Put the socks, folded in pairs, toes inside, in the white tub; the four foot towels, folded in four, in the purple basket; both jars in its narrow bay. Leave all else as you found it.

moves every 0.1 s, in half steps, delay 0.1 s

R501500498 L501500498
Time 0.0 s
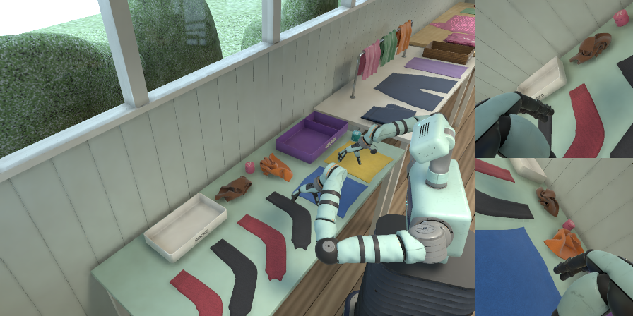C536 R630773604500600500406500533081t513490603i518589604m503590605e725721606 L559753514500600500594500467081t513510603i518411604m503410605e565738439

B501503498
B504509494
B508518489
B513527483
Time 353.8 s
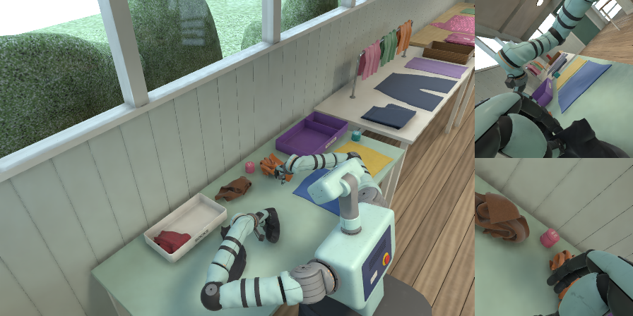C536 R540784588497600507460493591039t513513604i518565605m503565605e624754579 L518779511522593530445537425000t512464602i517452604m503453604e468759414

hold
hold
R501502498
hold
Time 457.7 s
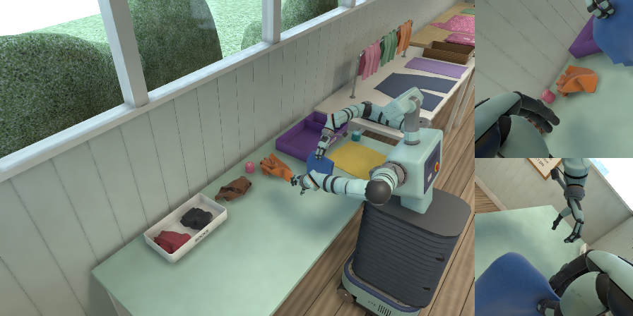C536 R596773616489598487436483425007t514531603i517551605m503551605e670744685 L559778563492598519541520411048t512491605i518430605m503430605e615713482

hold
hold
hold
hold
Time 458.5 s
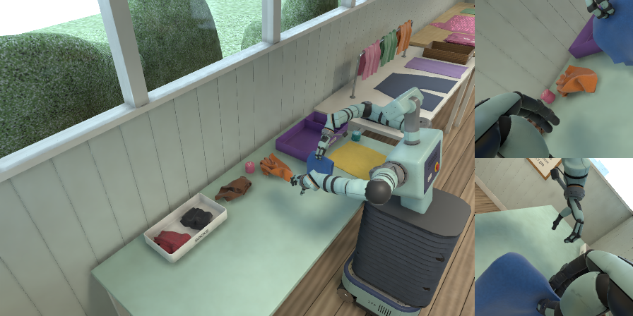C536 R596773616489598487436483425007t514531603i517551605m503551605e670744685 L559778563492598519541520411048t512491605i518430605m503430605e615713482

hold
hold
hold
hold
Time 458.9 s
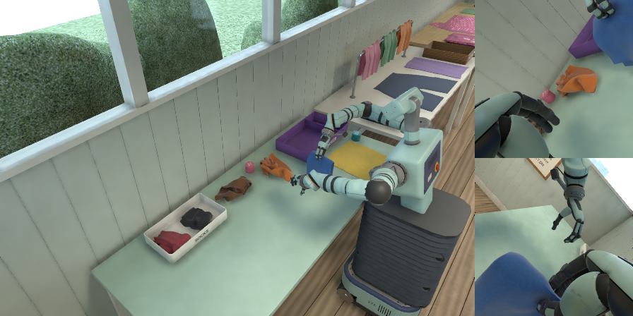C536 R596773616489598487436483425007t514531603i517551605m503551605e670744685 L559778563492598519541520411048t512491605i518430605m503430605e615713482

hold
R489488530501500504500
R474478558503502510500
R472478565503502512500
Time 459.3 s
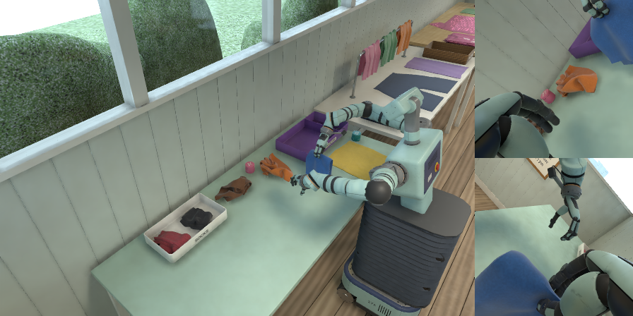C536 R594771620487598488436482425007t514531603i517551605m503551605e671744686 L559778563492598519541520411048t512491605i518430605m503430605e615713482

R472478565503502510500
R471480561503502510500
R469484556503502510500
R468490550503504510500
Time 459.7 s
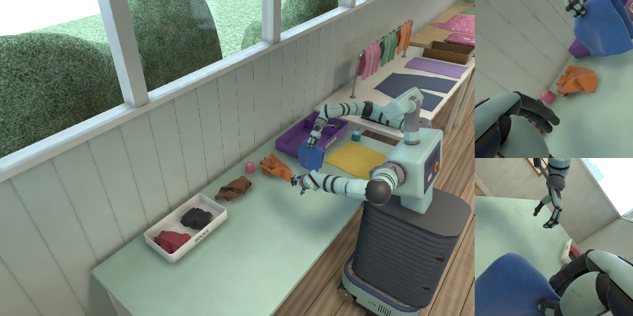C536 R586767635479597489437478426007t514532603i517551605m503551605e673745687 L559778563492598519541520411048t512491605i518430605m503430605e615713482

R467494546503504512500
R464496543503502512500
R459500540503502510500
R457502540503504510500
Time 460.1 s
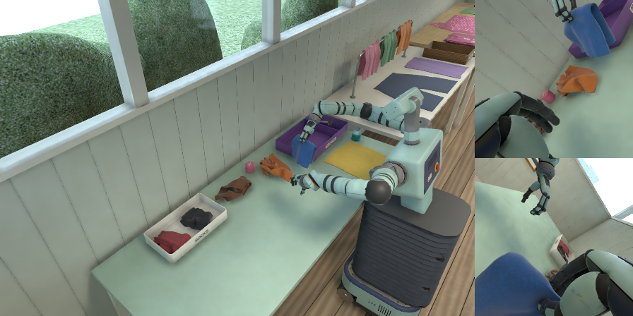C536 R577765645472596491437475426007t514532603i517551605m503551605e671747686 L559778563492598519541520411048t512491605i518430605m503430605e615713482

R459502540503504510500
R460502537504502509500
R460502537505502511500
R464504534503504512500
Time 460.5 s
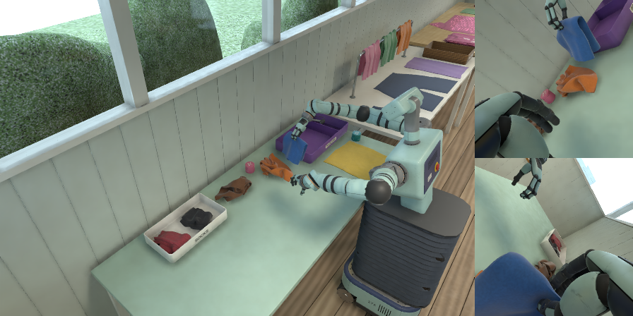C536 R567766654466594494438473427007t514532603i517551605m503551605e666748680 L559778563492598519541520411048t512491605i518430605m503430605e615713482

R470504528502504508500
R479504522502502506500
R488506516500502506500
R497508513498502507500
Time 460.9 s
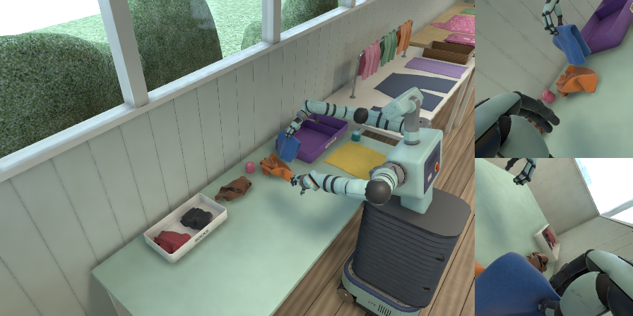C536 R561767660462592495438470427007t514532603i517551605m503551605e661748675 L559778563492598519541520411048t512491605i518430605m503430605e615713482

R506512515497502505500
R511516520495500505500
R516518523495500505500
R521520524495500505500
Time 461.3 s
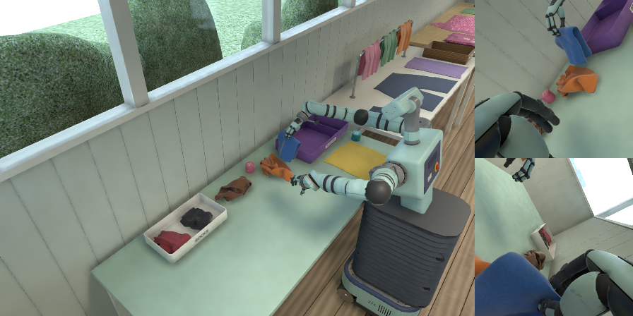C536 R562771664457590493439465429007t514532603i517551605m503551605e663751676 L559778563492598519541520411048t512491605i518430605m503430605e615713482

R523520523495500503500
R523516525497500503500e523514523
R525512524497500503500
R528512528
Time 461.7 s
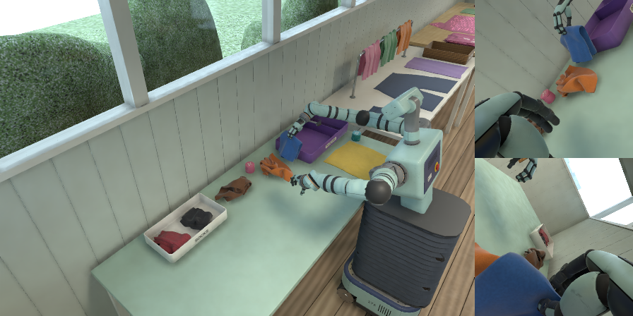C536 R566774669455589490440462430007t514532603i517551605m503551605e668756682 L559778563492598519541520411048t512491605i518430605m503430605e615713482

R528512528499500502500
R528514528
R528512530498500501500
R527512530
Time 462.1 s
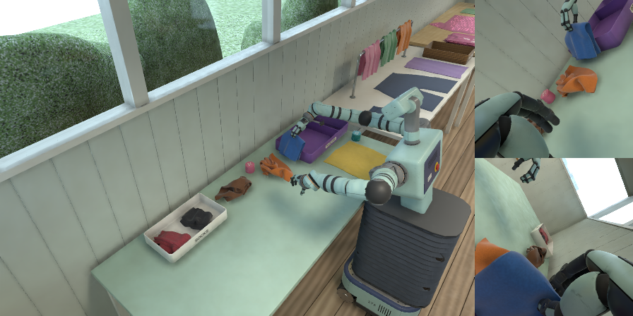C536 R572777676454588489440460430007t514532603i517551605m503551605e674760687 L559778563492598519541520411048t512491605i518430605m503430605e615713482

R526514528498498501500
R526516526
R526516526
R526518526498500499500
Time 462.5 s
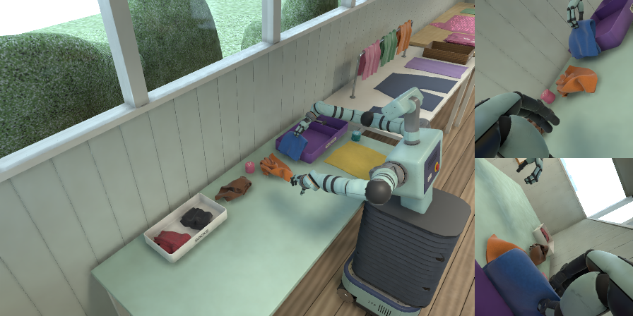C536 R577781682454588488441459430007t514532603i517551605m503551605e678763690 L559778563492598519541520411048t512491605i518430605m503430605e615713482

R526520526497498497500
R523522525497498497500
R523524523497498497500
R523526525497498495500
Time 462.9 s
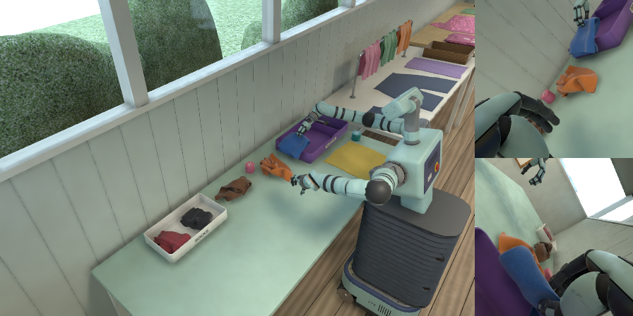C536 R582785688456589486441459431007t514532603i517551605m503551605e682765691 L559778563492598519541520411048t512491605i518430605m503430605e615713482

R521522524497498495500
R514512513
R505504503
R502500499500500500500
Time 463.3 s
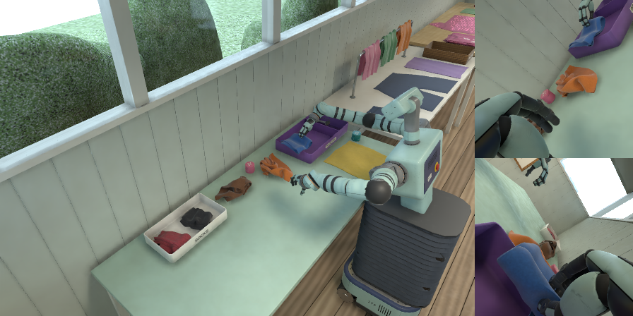C536 R586789692458589484440459431007t514532603i517551605m503551605e683767692 L559778563492598519541520411048t512491605i518430605m503430605e615713482

hold
hold
hold
hold
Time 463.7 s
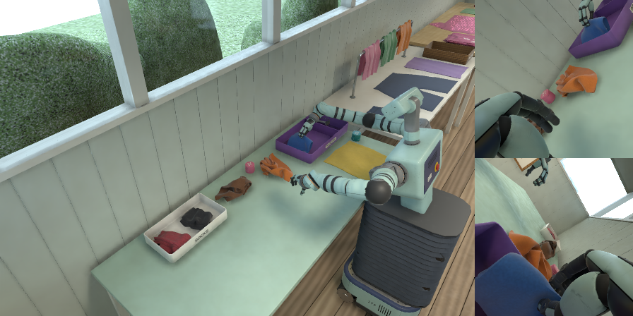C536 R585789692458589484440460431007t514532603i517551605m503551605e683767691 L559778563492598519541520411048t512491605i518430605m503430605e615713482

hold
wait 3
R504502501
R511506510
R517512518
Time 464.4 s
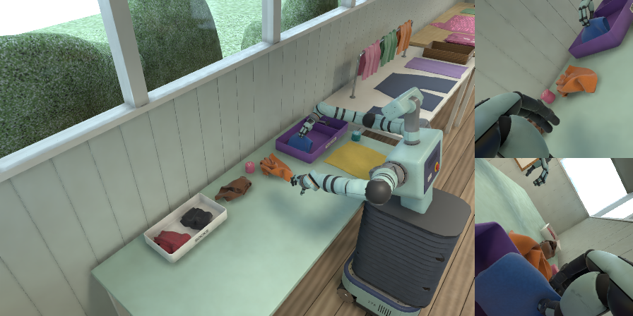C536 R586789692458589484440460431007t514532603i517551605m503551605e683767692 L559778563492598519541520411048t512491605i518430605m503430605e615713482

R522514521
R522514521
R520512520502500499500
R520512520e510496506
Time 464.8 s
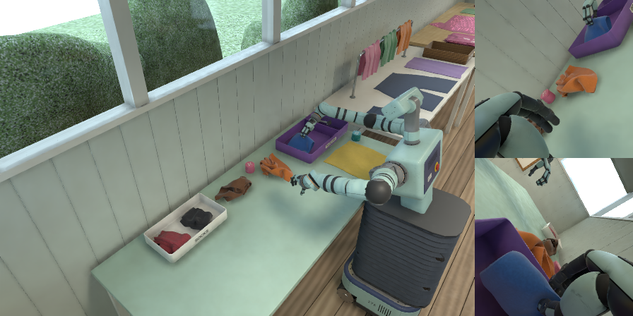C536 R589792697458589484440460431007t514532603i517551605m503551605e685768693 L559778563492598519541520411048t512491605i518430605m503430605e615713482

R520512522501500498500e510496506
R522512521e507500504
R522514521501500498500e507502504
R520512522e507500504
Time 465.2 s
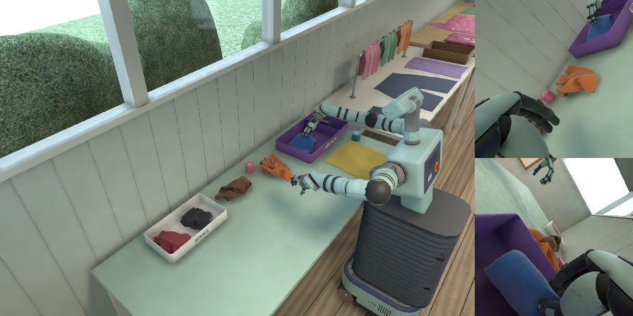C536 R593795701460590485440461430007t514532603i517551605m503551605e688768694 L559778563492598519541520411048t512491605i518430605m503430605e615713482

R520512520504500499500
R520510520503500497500
R522510519503500497500
R522512521503500497500
